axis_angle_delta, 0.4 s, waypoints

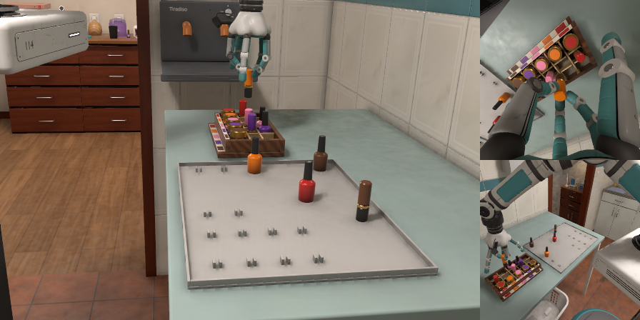R 485 468 177, 0 -1 -100, 97 22 0, 16, tips 0 -16 146, 96 -31 143, 10 14 146, -9 13 146, -90 -29 145. Base. Camera 570 -847 394, -7 94 -33, 100 9 3

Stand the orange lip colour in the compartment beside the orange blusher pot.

position: -0.7 1.2 -0.4; rotation: 0.95 0.31 0.08 0.3; gripper: 0.1; thumb: 0.0 1.1 -0.6; index: 0.0 0.0 0.0; middle: -0.6 -0.8 -0.5; ring: 0.5 -0.7 -0.4; little: 0.0 -0.1 0.0
base: 0.0 0.1 0.0
